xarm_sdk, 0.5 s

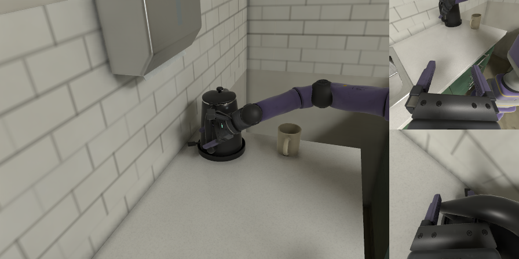R 475 -525 119, 68 -50 -54, -16 -81 56, 50. L 321 115 204, 6 -97 -22, -97 -1 -23, 68. Camera 780 282 649, -28 -82 -50, -93 36 -8
right.set_servo_cartesian([475.1, -525.2, 118.8, 133.8, -39.4, 22.4])
right.set_gripper_position(622)
left.set_servo_cartesian([321.5, 114.8, 204.1, -133.9, -71.3, -133.9])
left.set_gripper_position(850)

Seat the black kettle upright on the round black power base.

right.set_servo_cartesian([474.0, -524.5, 121.5, 133.4, -37.6, 22.8])
right.set_gripper_position(550)
left.set_servo_cartesian([321.7, 114.2, 203.9, -133.7, -71.3, -134.1])
